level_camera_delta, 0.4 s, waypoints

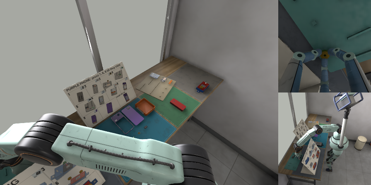R -523 737 165, 0 100 0, 27 0 96, 18, tips 0 -17 146, 15 9 147, -15 8 146. Base. Camera 768, 0 72 69, 100 0 0

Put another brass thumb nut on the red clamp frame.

R499466500500499499485t500512494i485490491m513494493 B500500500
